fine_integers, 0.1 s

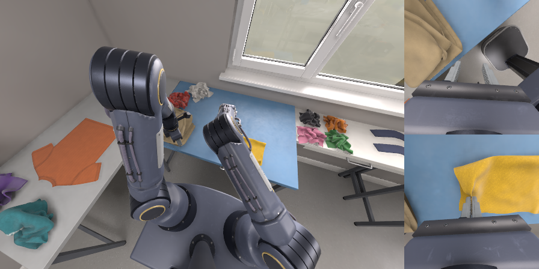R 523 54 842, 0 0 -100, 0 -100 0, 2. L 359 266 942, 6 -6 -100, -71 -70 0, 51. Base. Camera 40 24 1555, 53 18 -83, 32 -95 0
52334,5404,84215,31391,33,-72,237,35876,26604,94204,28638,-11942,1251,5124,0,0,0

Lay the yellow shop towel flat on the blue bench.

52338,5399,84210,31393,33,-72,516,35876,26603,94202,28639,-11941,1252,5124,-4,-9,-2
